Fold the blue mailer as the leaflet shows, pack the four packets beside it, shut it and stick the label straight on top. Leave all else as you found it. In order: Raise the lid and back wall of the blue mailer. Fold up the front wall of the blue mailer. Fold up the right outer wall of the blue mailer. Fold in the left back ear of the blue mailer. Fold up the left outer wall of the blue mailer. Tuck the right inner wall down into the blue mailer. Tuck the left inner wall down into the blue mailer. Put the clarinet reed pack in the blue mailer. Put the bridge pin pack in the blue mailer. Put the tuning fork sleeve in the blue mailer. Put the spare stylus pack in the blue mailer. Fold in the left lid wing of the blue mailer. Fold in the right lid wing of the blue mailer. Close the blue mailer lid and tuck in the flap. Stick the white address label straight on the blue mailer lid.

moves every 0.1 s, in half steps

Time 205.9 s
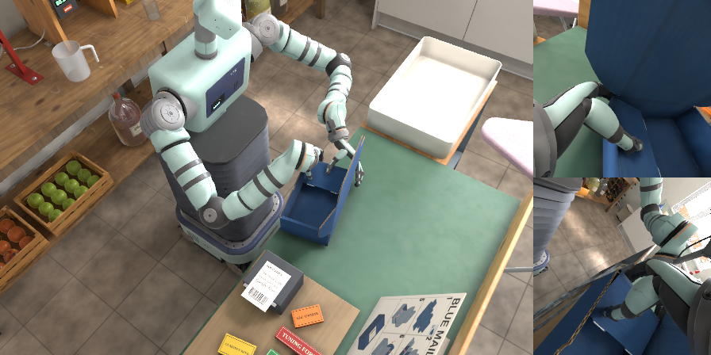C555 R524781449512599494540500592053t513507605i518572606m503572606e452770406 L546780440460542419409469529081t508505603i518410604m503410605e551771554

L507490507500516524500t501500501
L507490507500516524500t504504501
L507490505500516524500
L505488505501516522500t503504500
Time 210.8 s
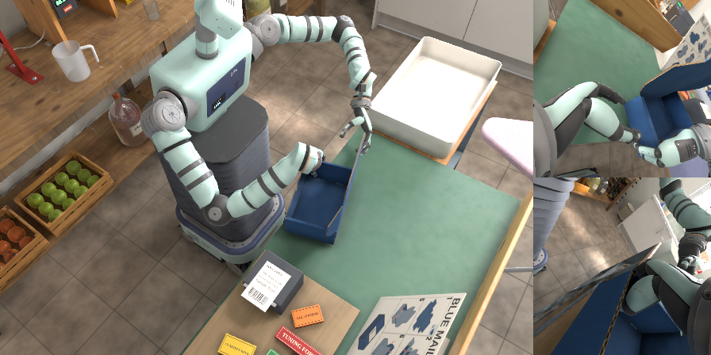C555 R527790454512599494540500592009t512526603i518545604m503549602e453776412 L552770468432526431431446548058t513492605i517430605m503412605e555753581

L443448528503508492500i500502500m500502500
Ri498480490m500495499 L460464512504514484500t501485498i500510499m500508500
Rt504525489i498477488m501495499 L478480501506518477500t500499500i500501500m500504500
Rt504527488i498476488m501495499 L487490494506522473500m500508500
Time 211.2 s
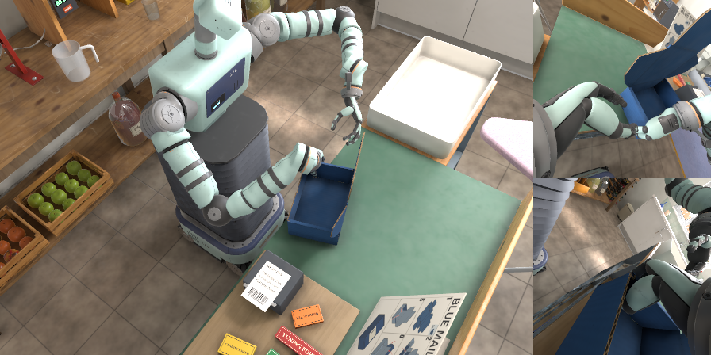C555 R527790454512599494540500592004t512527603i518542605m504546602e453776412 L545764470430538439429454554046t513485604i517435605m503417605e556746584

Rt505529486i497476487m500494498 L489492490506524471500m500510500
L491490491507522469500m500512500
Rt505531484i497475485 L491490491506522471500t500499500i500501500
Rt506532483m501494497 L489492490506522471500t501484498i500510499m500502500
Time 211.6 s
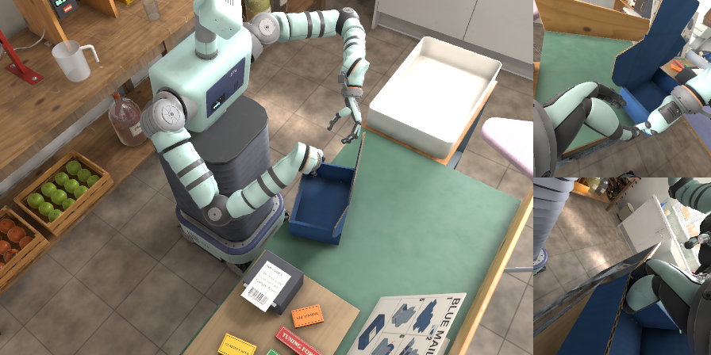C555 R527790454512599494540500592004t512527603i518542605m503545602e453776412 L543763468431556454430468564044t513488605i517433605m503429605e558743578

L489492490507520469500t500501500i500499500m500502500
Rt506534482i496474484 L489492490506520471500t500504500i500497500m500504500
L489492490506522471500
Rt507535481i496473483m500493496 L489492490506522471500
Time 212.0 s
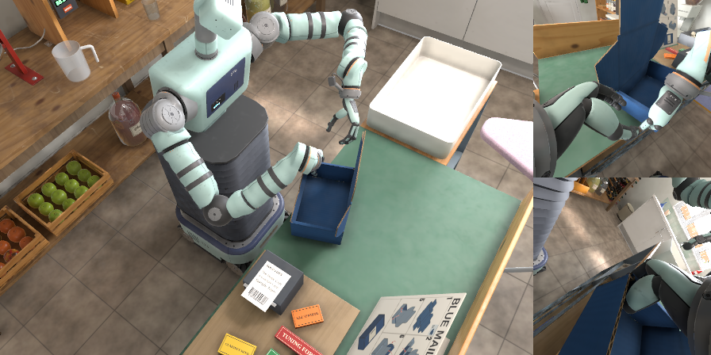C555 R527790454512599494540500592004t512527603i518541605m504545602e453776412 L542763467440573468436480574043t513488604i517433605m503432605e560741572

Rt507536480i496473483m500492496 L489494490506522471500t500501500
L489492492505522468500
L489492492505522468500
L487494492506520471500
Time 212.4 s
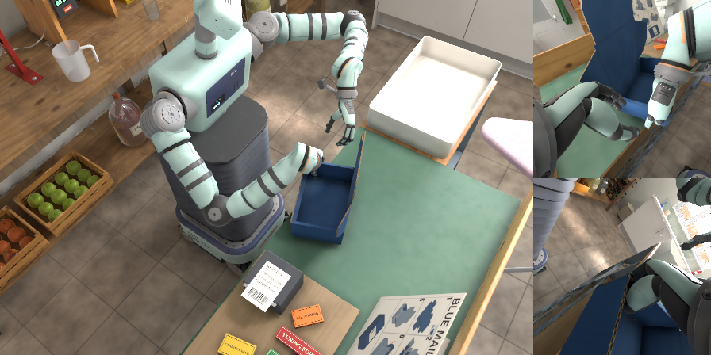C555 R527790454512599494540500592003t512527604i518541605m504545603e453776412 L540763465455587480445490583044t513489604i517433605m503433605e561738566

L489494490506520471500
L489494490506522471500
L487494492506522471500
L487494492506522471500
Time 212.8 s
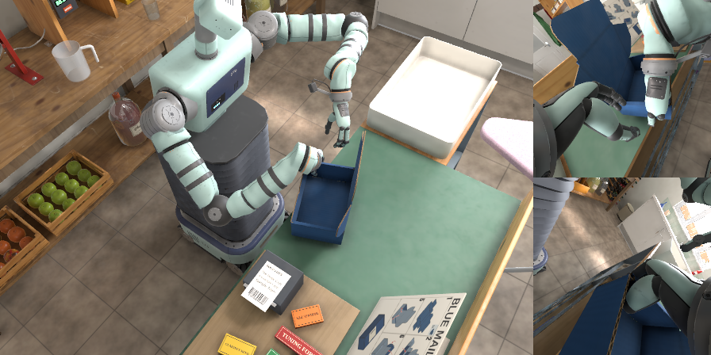C555 R527790454512599494540500592003t512527604i518541605m504545603e453776412 L539762463473596491459497591044t513489604i517433605m503433605e562735560

L489492492506520471500
L489494490508520471500
Rt508537479i496472482m500491495 L495500479515520478500
L501504464522518485500
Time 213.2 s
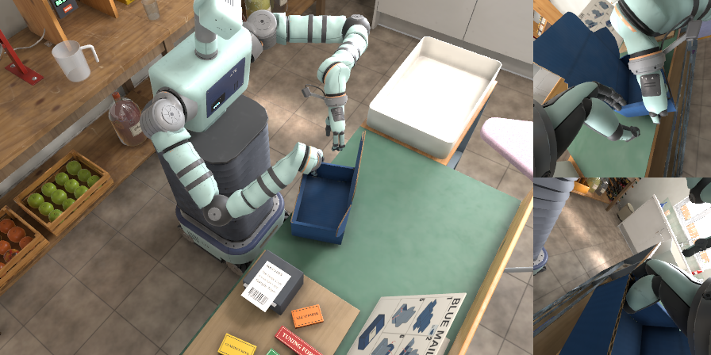C555 R527790454512599494540500592003t512527604i518541605m504544602e453776412 L538763460491600503473494596044t513489604i517433605m503433605e562731551

L507506453528516490500
L509508451529514494500
L505504468519508497500
hold
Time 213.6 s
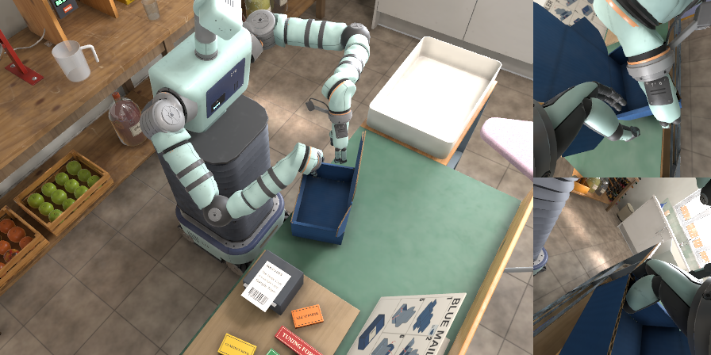C555 R527790453512599495539500592003t512527604i518541605m504544602e453776412 L540764452495598521480478596044t513489604i517432605m503433605e560728536

hold
hold
hold
hold
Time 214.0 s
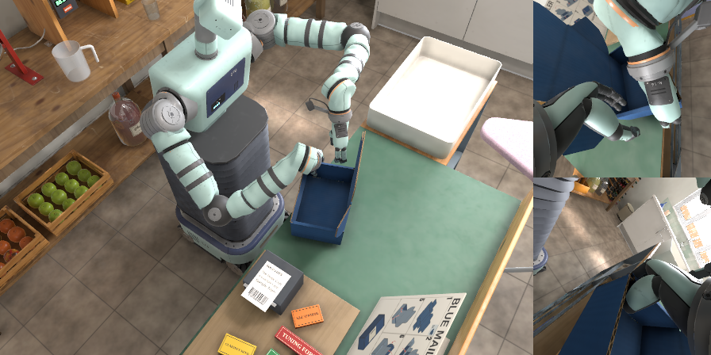C555 R527790453512599494540500592003t512527604i518541605m504544602e453776412 L540764452496598521480479596044t513489604i517432605m503433605e560728536

R502498500500504500500 L501498504500486500500
R506498499500506500500 L505498505500476500500
R511498494500510500500 L510498498500490500500
R518498491500516498500 L516502488500508500500
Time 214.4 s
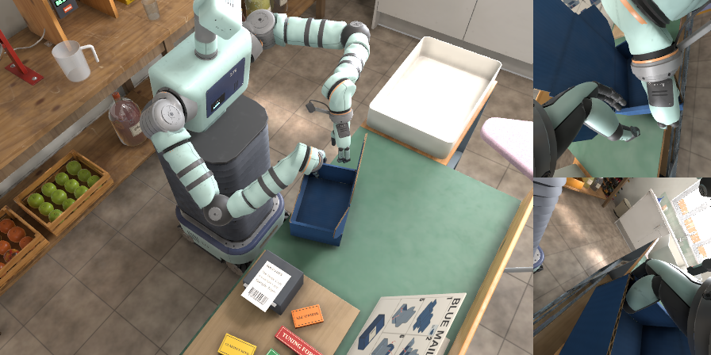C555 R529790452512599494545500589003t512527604i518541605m504544602e453776412 L542765452494598520472479594044t513489604i517432605m503433605e560727536

R522498487498522498500 L521504479500518500500
R524498485498524500500t508537479i496473483m500491494 L522502475498524500500
R526498486500524500500e510502512 L522502473498524500500
R527498484500524500500e510504512 L522504473500524498500
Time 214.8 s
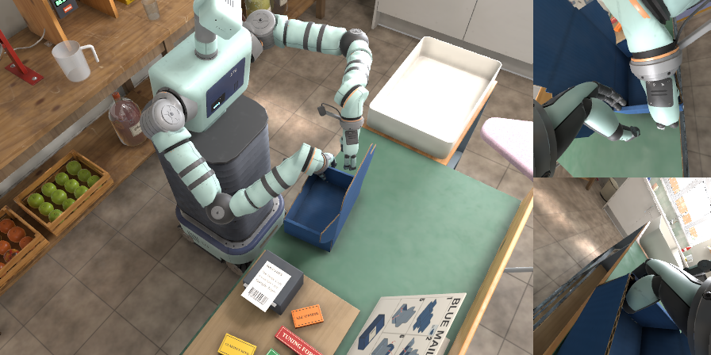C555 R535790449511599492560500580003t513527604i518541605m503544602e455776413 L548766446497598521489479597044t513489604i517432605m503433605e558730532

R523498483498522500500 L520504475500522498500
R519498485498518498500 L515502478498518500500
R514498490500512498500 L510498485498512500500
R507498495500508500500 L505498491500508498500
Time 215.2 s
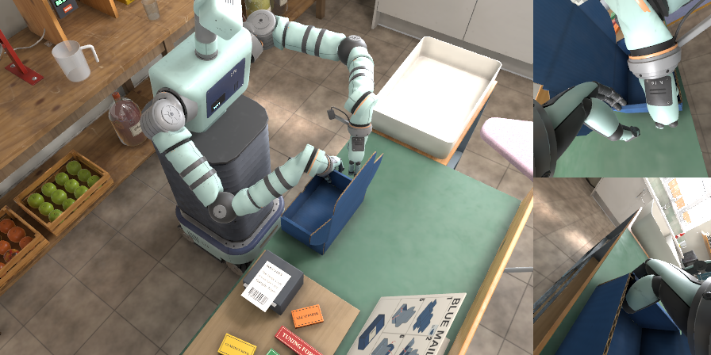C555 R539790446510599491570500572003t513527604i518541605m502544602e456776414 L551767442500598521501479598044t513489604i517432605m503433605e557733527

L501498496
hold
L498498502498500500500
hold
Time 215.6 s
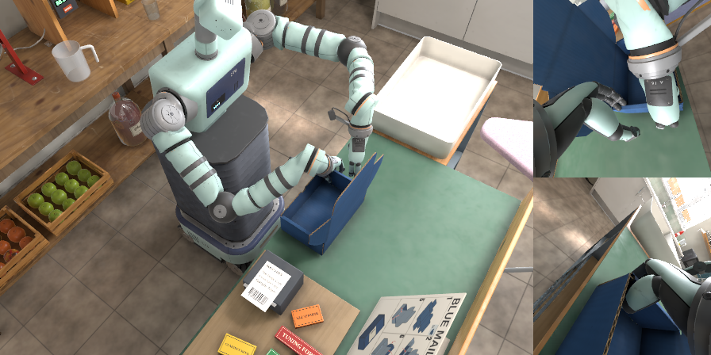C555 R539790446509599490570500571003t513527604i518541605m502544602e457776414 L551767441501598521502479598044t513489604i517432605m503433605e556733527

hold
Rt508534482i497475485m502492495 L496508499500504500500
Rt507528487i497480489m502494496 L494520499500508500500
Rt506522492i498484492m501496497 L496524499
